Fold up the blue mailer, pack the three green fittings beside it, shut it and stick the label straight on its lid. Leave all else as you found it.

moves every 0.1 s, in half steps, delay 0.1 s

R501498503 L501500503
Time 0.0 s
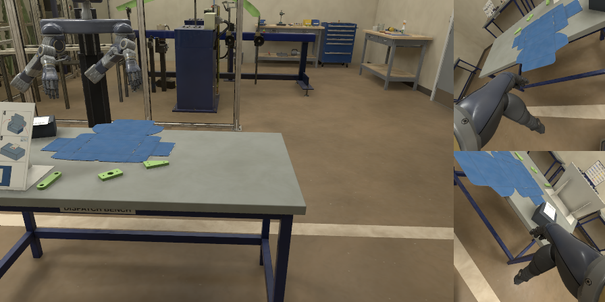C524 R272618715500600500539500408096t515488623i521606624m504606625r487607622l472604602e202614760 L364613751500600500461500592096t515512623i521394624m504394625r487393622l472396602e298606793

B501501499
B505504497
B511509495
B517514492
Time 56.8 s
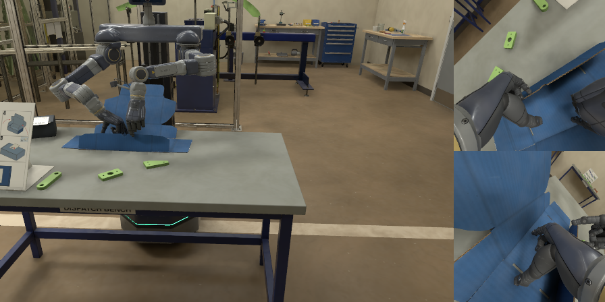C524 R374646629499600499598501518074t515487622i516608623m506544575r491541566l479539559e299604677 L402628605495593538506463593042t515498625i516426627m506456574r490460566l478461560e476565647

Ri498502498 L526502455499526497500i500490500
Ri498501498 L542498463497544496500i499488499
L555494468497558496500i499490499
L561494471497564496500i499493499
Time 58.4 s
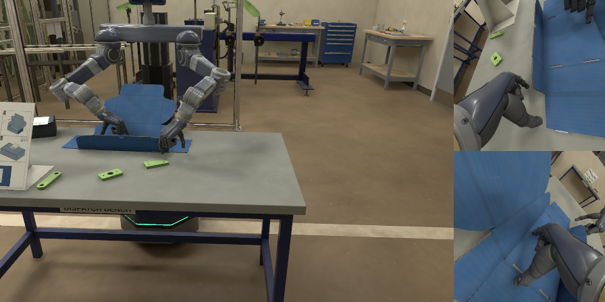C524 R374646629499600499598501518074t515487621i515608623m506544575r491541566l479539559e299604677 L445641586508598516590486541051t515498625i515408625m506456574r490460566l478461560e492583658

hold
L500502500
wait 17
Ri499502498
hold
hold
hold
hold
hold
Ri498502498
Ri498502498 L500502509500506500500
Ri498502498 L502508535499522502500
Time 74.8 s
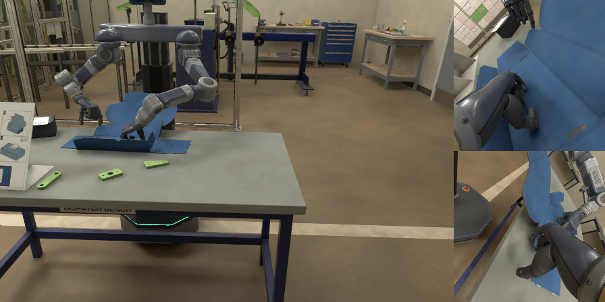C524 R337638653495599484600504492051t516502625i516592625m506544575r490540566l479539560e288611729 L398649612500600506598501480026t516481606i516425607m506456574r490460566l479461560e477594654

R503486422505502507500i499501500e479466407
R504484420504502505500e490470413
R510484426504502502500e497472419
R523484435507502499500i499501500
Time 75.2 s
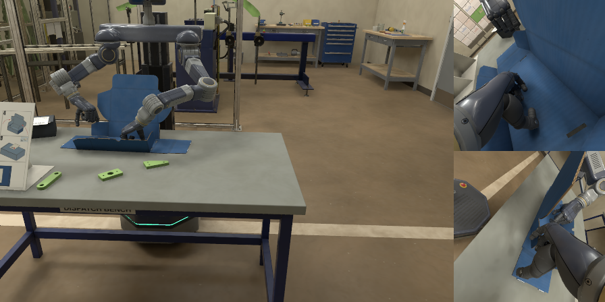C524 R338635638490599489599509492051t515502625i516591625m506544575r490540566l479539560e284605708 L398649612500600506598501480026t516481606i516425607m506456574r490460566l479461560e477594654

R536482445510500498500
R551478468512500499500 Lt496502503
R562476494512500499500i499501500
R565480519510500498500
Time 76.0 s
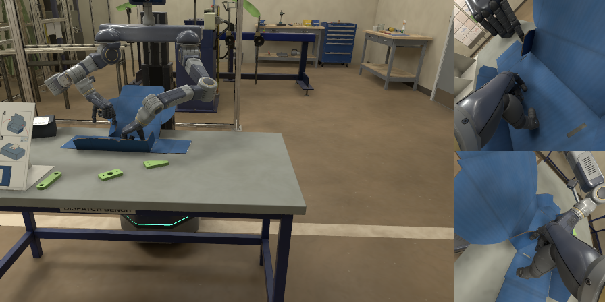C524 R361630638491600500599509493051t515502625i514591626m506544575r490540566l479539560e288599688 L398649612500600506598501480026t516481606i516425607m506456574r490460566l479461560e477594654

R509506509
R479490489
R457478479i501501500
R443478479
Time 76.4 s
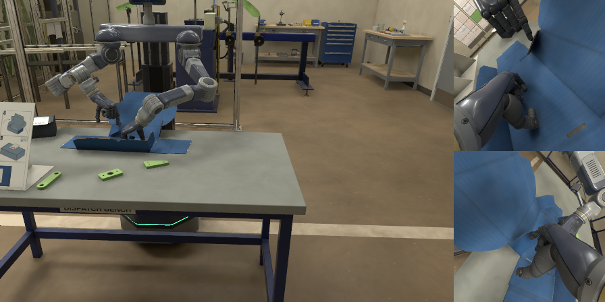C524 R361630639491600500599509493051t515502625i514592625m506544575r490540566l479539560e288601689 L398649612500600506598501480026t516481606i516425607m506456574r490460566l479461560e477594654

R439488488500500500500
R438502497495500502500 Lt496502503
R437514498490500502500i500499500e483506550 Lt497503503
R434522483e487500534
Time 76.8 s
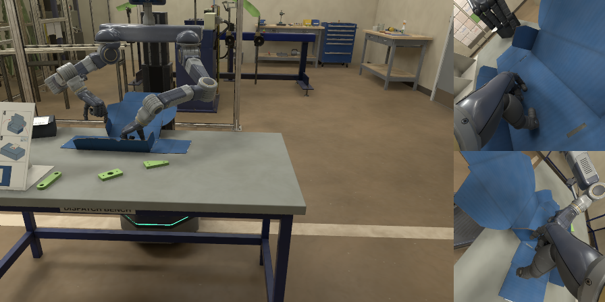C524 R348628637491600497599509492051t515502625i515592626m506544575r490540566l479539560e285600694 L398649612500600506598501480026t516481606i516425607m506456574r490460566l479461560e477594654

R429526458503502499500
R431528434512506499500
R434530420515514501500 Li498493504
R441528410515524501500
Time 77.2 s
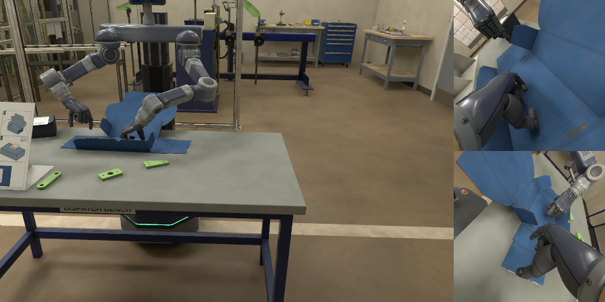C524 R333634627492600501599508489051t515502625i515591626m506544575r490540566l479539560e284599696 L398649612500600506598501479026t516481606i516425607m506456574r490460566l479461560e477594654

R448528407515532501500e518472437
R459524402512536502500e524470433
R473520397509538505500e533472429
R490516395504538505500e542474429
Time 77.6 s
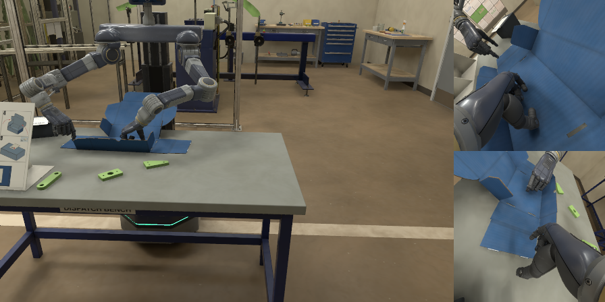C524 R323639608493599514594511467051t515502625i515591626m506544575r490540566l479539560e288593682 L398649612500600506598501479026t516482606i516425608m506456574r490460566l479461560e477594654

R502512399500538504500e545476433
R505506435498524504500
R501502476498508504500
R500500496
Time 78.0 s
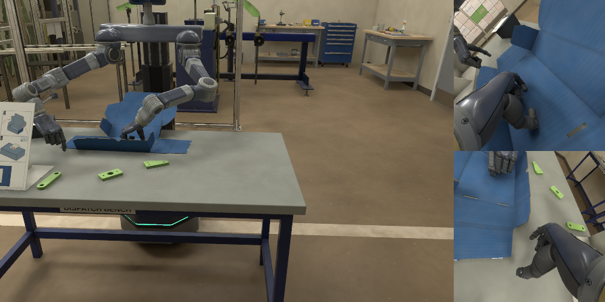C524 R323641591494598517585514449051t515502625i515591626m506544575r490540566l479539560e297589669 L398649612500600506598501479026t516482606i516425608m506456574r490460566l479461560e477594654

hold
hold
Lt497502503
R520502497
R556502493 Lt497502504
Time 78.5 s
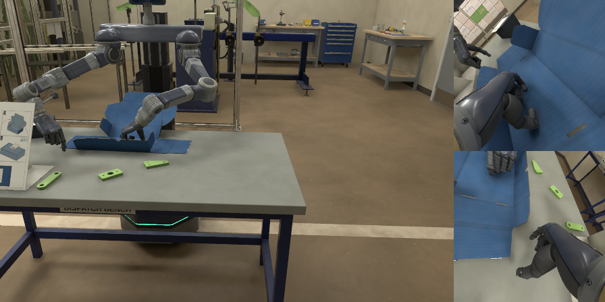C524 R323641591493598516584515448051t515502625i515591626m506544575r490540566l479539560e297588669 L398649612500600506598501479026t516482606i516425608m506456574r490460566l479461560e477594654

R568504504501494498500
R548508530501484498500
R524510553500472496500 Lt498502504
R511504565498462495500e478516529
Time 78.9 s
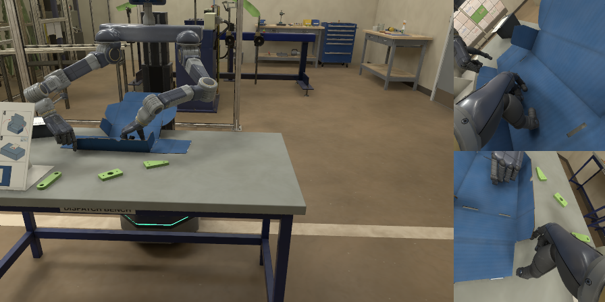C524 R334642594493598516587514453051t515502625i515591626m506544575r490540566l479539560e298591669 L398649612500600506598501479026t516481606i516425608m506456574r490460566l479461560e477594654

R518498564498458495500e481510528
R532490555495458497500e488508518
R545478540490464497500i501501500e494506511
R551464523488474498500e496498503 Li499493503
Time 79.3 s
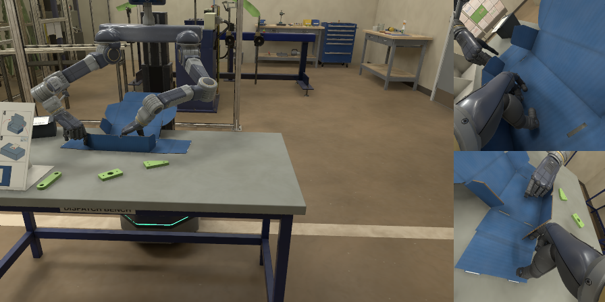C524 R339641607492599511598510481051t515502625i515591626m506544575r490540566l479539560e294594675 L398649612500600506598501479026t516481607i516425608m506456574r490460566l479461560e477594654

R553456503489486499500
R553458485491494500500
R554470470 Li498493503
R553486460
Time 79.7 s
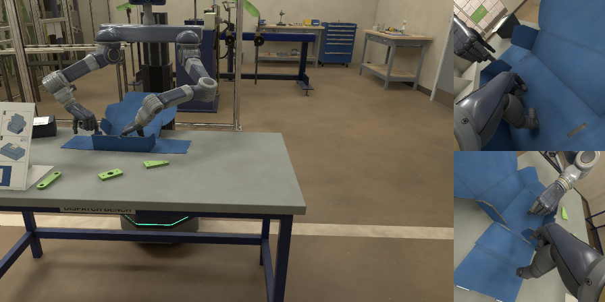C524 R350632608491600501599509493051t515502625i516591626m506544575r490540566l479539560e295592673 L398649612500600506598501479026t516481607i516425608m506456574r490460566l479461560e477594654

R550504448i499502499 Lt498503503
R545516433e555480448
R531518442
R513510471
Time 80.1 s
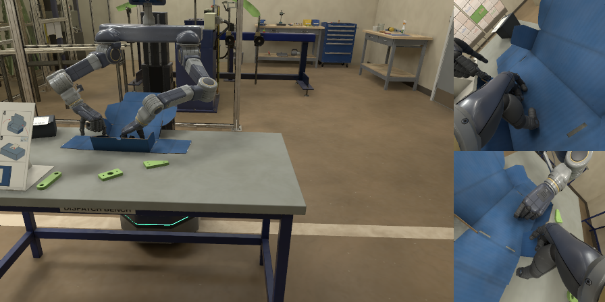C524 R361632597491600501599509493051t515502625i515591625m506544575r490540566l479539560e305589662 L398649612500600506598501479026t516482606i516425608m506456574r490460566l479461560e477594654

R495498504
R483488532
R469486545
R460488542
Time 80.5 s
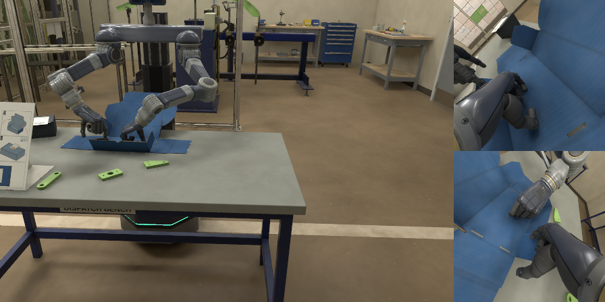C524 R361632597491600501599509493052t515502625i515593625m506544575r490540566l479539560e305589662 L398649612500600506598501479026t516482606i516425608m506456574r490460566l479461560e477594654

R453492534i500499501
R447500526e467502532
R446514517504500500500
R450528510509500500500
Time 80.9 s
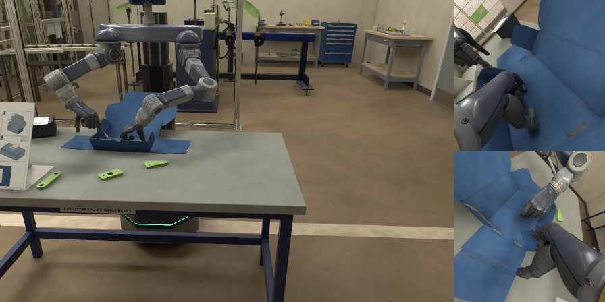C524 R351630605491600500599509492051t515502625i515592626m506544575r490540566l479539560e297590670 L398649612500600506598501479026t516482606i516425608m506456574r490460566l479461560e477594654

R458528494512512499500 Li498492503
R465518468515532501500
R478510443514546503500 Lt498503504
R492508426511552506500
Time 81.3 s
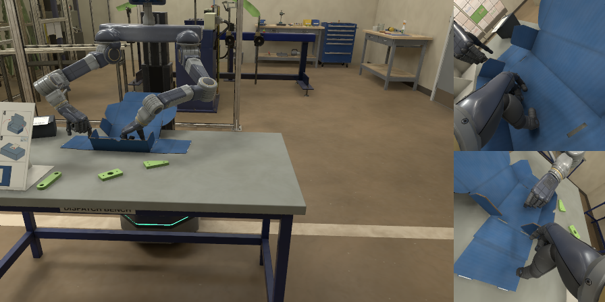C524 R342634604492599510598509482051t515502625i515592626m506544575r490540566l479539560e296591671 L398649612500600506598501479026t516482606i516425608m506456574r490460566l479461560e477594654

R514512422508550506500e537476456 Li498492502
R540518424503540506500
R559512448500526504500
R567502484499512502500
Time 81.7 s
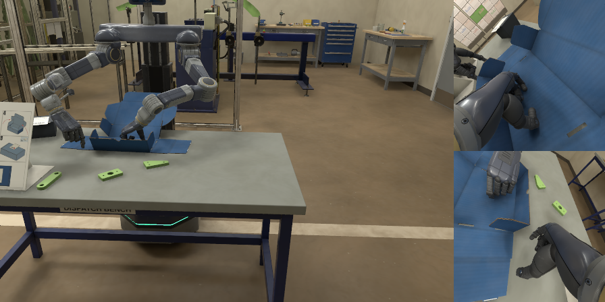C524 R345637588494598519585515450051t515502625i515592626m506544575r490540566l479539560e304587662 L398649612500600506598501479027t516481606i516423607m506456574r490460566l479461560e477594654

R554488513 Lt498503504i499494503
R530476534 Li499495503
R511472544e465498524 Lt500499501i500500501
R502472547e464496526 Lt500496499i500504499m500500497r500500497l500500498
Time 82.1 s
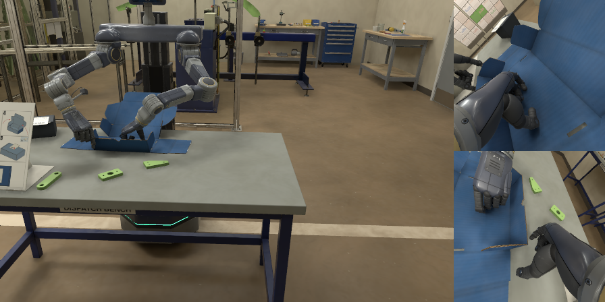C524 R356635589494598519582516446051t515502625i515592626m506544575r490540566l479539560e306587661 L398649612500600506598501479027t516481606i516423607m506456574r490460566l479461560e477594654

R503480542e469500524 Lt500495499i500505499
R504490536 Lm500500497r500500497l501500497
R502498526 Lt499497500m500500497r500500497
R501500512 Lt499499501m500500497r500500497l501499498
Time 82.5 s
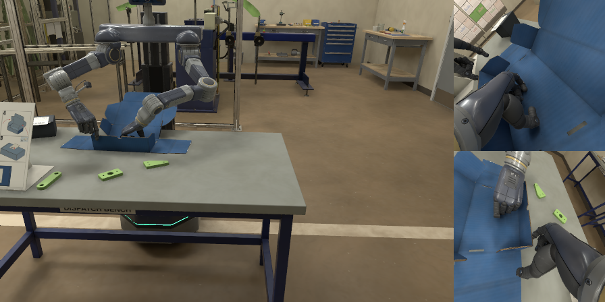C524 R356630598494598518582516446051t515502625i515592626m506544575r490540566l479539560e299587667 L398650612501600505598500479023t517480605i517427606m506456571r490460563l479461557e477594654

R500502500 Li500500501m500500497r500500497l500500498
R498500490500500500500 Lt499500501i500499501r500499498l500499498
R499500486i501499499 Lt499501501r500499500l499500500
R498500483 Lm500500502r500499502l500500501
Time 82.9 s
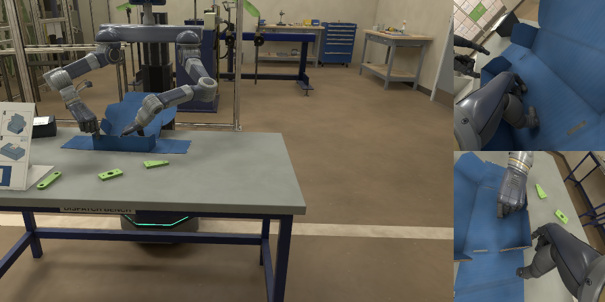C524 R357630599494598519582516446051t515502625i515592626m506544575r490540566l479539560e298588667 L399650612501600505598500479023t518479605i517427606m506456568r490460560l479460555e477594654

R498502483 Ll500501502
R499502484 Lm500500503r500500502l501500502
R499502488i500501501 Li499498501m500500502r500501502
R498500495 Lm500500502l500500502
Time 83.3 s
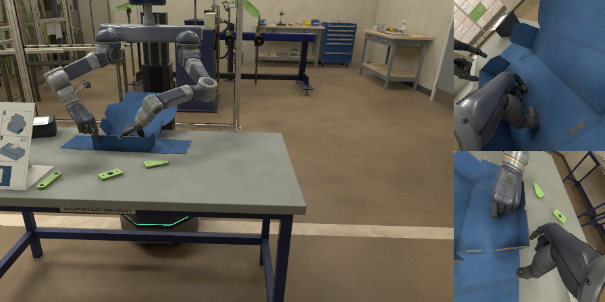C524 R356630596494598519582516446051t515502625i515591625m506544575r490540566l479539560e300587665 L398650612502600505598500479023t518479605i517427606m506456570r490459562l479460556e477594654

Lr500500502
Lt499502501m500500501
Lm500500501
R491502495493500501500t500504498i500494494
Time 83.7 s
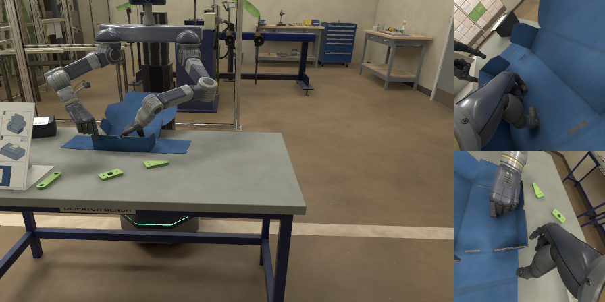C524 R356630595494598519582516446051t515502625i515592626m506544575r490540566l479539560e301587665 L398650612502600505598500479023t518480605i517427606m506456572r490459564l478460558e477594654

R479500489477500501500t500509492i500489487
R460498490475498500500t500513483i500488483
R442496499487494500500i499497493e471502530
R431496506497492501500t499503492i500497495
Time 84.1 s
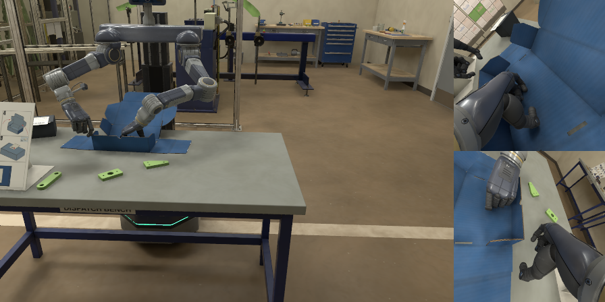C524 R350630593493600505583509445032t516514613i515579611m506544575r490540566l479539560e297589669 L398650612502600505598499479023t518480605i517427606m506456573r490459565l478460558e476594654

R427496509500490500500t499500500i500499499
R433500515499488497500t500505501i501493497m500500498r500500498l500500498
R444508525498484495500t500502499i500500499m500500499r500500499l501500500
R457520538498478490500t501506497i501496499m500500498r500500498l501500498
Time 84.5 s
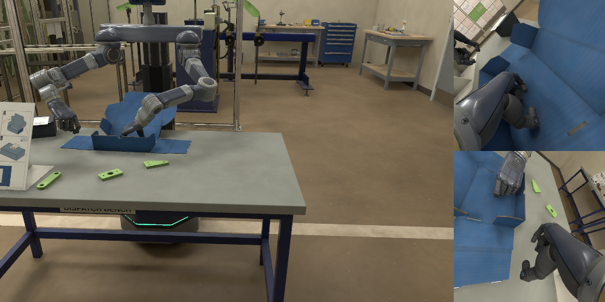C524 R335629596494600503587507452027t515517609i516575609m506544574r490540565l478539559e292589675 L398650612502600505598499479023t518480605i517427606m506456573r490459565l478460558e476594654

R471530550497472485500t501498498i500502499m500500501r500500501l500500501
R479536557494468481500i500502499e489538546
R480540559494468481500e492536545
R480540559496468482500e497534539
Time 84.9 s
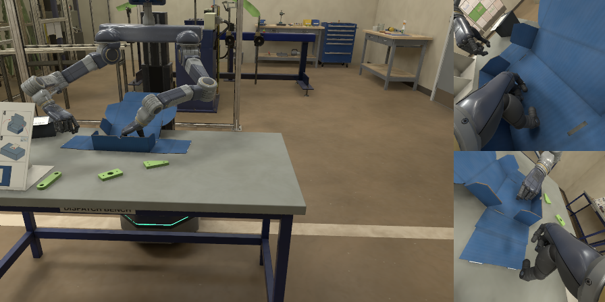C524 R329636607505600499596495472028t516517607i516577607m506544574r490540566l478539560e289596684 L398650612502600505598499479023t518480606i517427606m506456573r490459565l478460558e476594654

R482540560496466482500e502532535
R487530545497474485500e501522523
R493514521499488493500
R498504504
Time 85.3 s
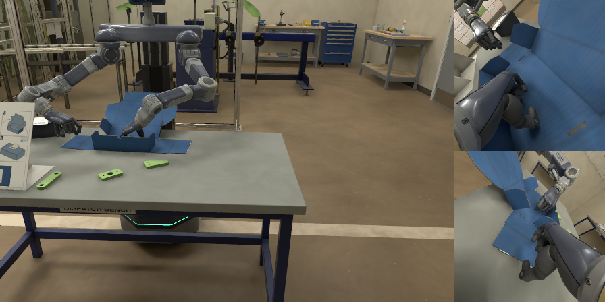C524 R326643618518598498598482492029t516516607i516577607m506544574r490540566l478539560e288603692 L398650612502600505598499479024t518480606i517427606m506456573r490459565l478460558e476594654

hold
hold
R503526499
R507548499
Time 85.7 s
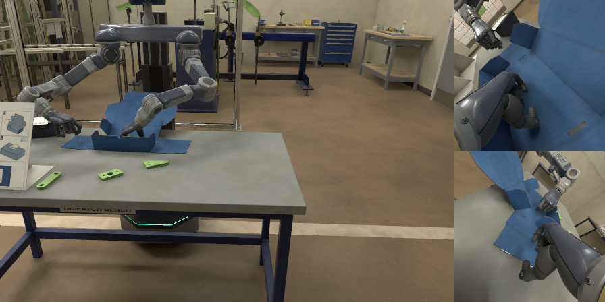C524 R326643618517598499598483493029t516516607i516577607m506544574r490540566l478539560e288603692 L398650612502600505598499479024t518480606i517427606m506456573r490459565l478460558e476594654

R512536499
R514512499
R514506499
R514506499500498500500
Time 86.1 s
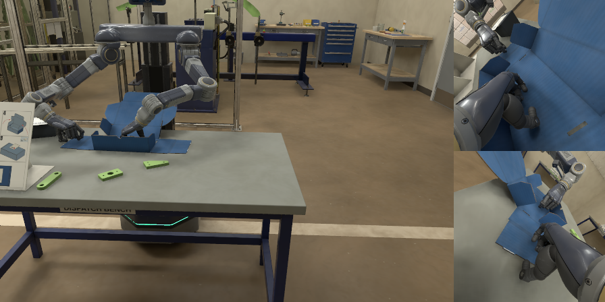C524 R328649618517599499598483493029t516516607i516577607m506544574r490540566l478539560e290606692 L398650612502600505598499479024t518480606i517427606m506456573r490459565l478460558e476594654

R514506499
R516506499
R516506499t500502499
Rt499503499
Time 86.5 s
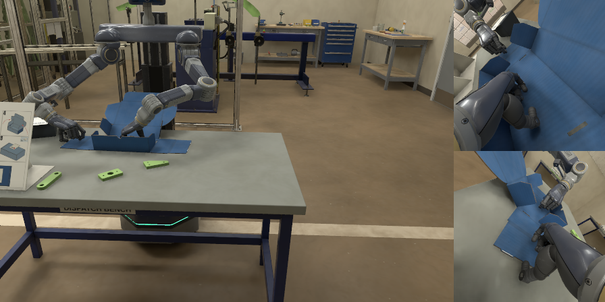C524 R330649618516599498598484493032t516514608i516577607m506544574r490540566l478539560e290606692 L398650612502600505598499479024t518480606i517427606m506456573r490459565l478460558e476594654

R513498500
R513490500t499504498
R514482499t499505498
R516476499t499506497
R521474500t499507497
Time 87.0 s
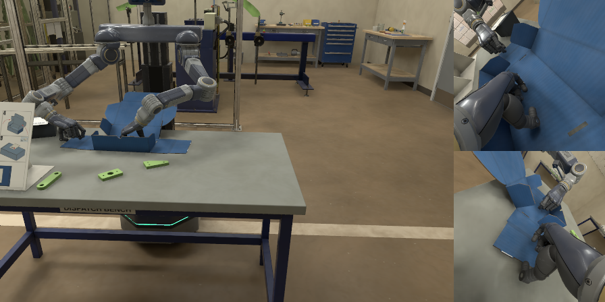C524 R330647618516599499598484493032t516513608i516577607m506544574r490540566l478539560e290606692 L398650612502600505598499479024t518481606i517427606m506456573r490459565l478460558e476594654

R525472500e496490495
R530470498t499508496e497488494
R535472498e499492493
R544472498
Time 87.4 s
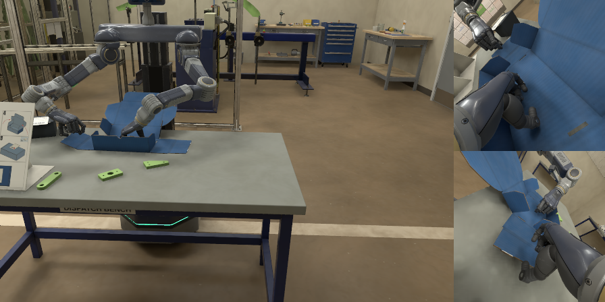C524 R331641618516599499598484492031t516514608i516577607m506544574r490540566l478539560e289603691 L398650612502600505598499479024t518481606i517427606m506456573r490459565l478460558e476594654

R549474497t499506497
R556480496
R561488496t499502498
R559494495t499499500
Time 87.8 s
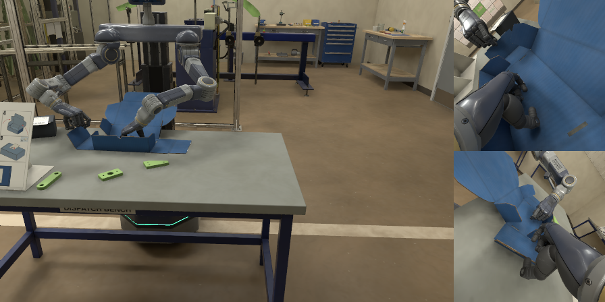C524 R339634617516599499598484493023t516522604i516577607m506544574r490540566l478539560e289602689 L398650612502600505598500479024t518480606i517426606m506456573r490459565l478460558e476594654

R554496497t499497500
R549506497t499497501e509502487
R545512497t500496501
R529508497
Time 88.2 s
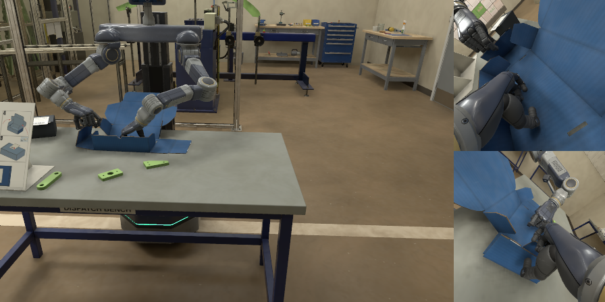C524 R351633617517599499598483493025t515520605i516577607m506544574r490540566l478539560e292603685 L398650612502600505598500479024t518480606i517426606m506456573r490459565l478460558e476594654

R505504498t501497500
R474500502
R451498503
R446506503t500499500
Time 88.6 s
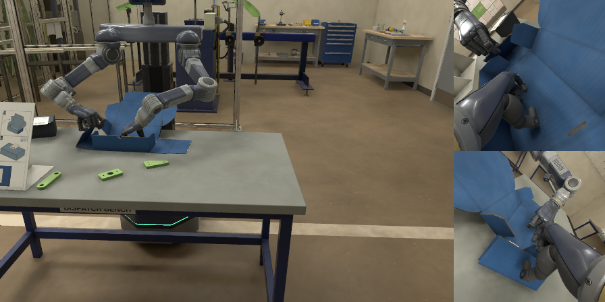C524 R352634616517599499598483493029t516517607i516577607m506544574r490540566l478539560e292604685 L398650612502600505598500479024t518480606i517426606m506456573r490459565l478460558e476594654

R456514502
R475512500t500499500
R491504500
hold
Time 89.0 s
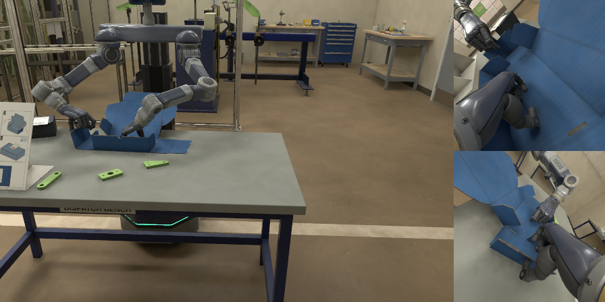C524 R343636617517598499598483493029t516516607i516577607m506544574r490540566l478539560e291604688 L398650612502600505598500479024t518480606i517426606m506456573r490459565l478460558e476594654

hold
R503502499502500505500i500496500
R504502497504500509500i500495500
R503500495506500510500e495478484
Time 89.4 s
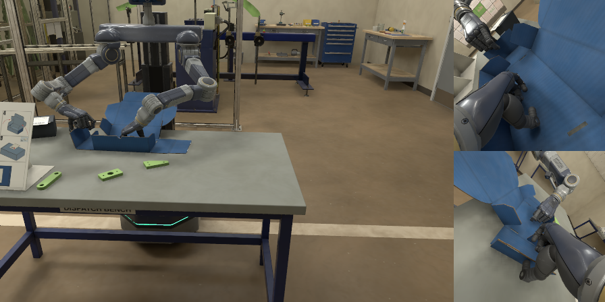C524 R343636617516599499599484493029t516516607i516577607m506544574r490540566l478539560e291604688 L398650612502600505598500479024t518480606i517426606m506456573r490459565l478460558e476594654

R503500495506500510500i500495500
R503502495503500511500i501495500
R502502496503500511500i501495500
R502502496504500509500i501495500
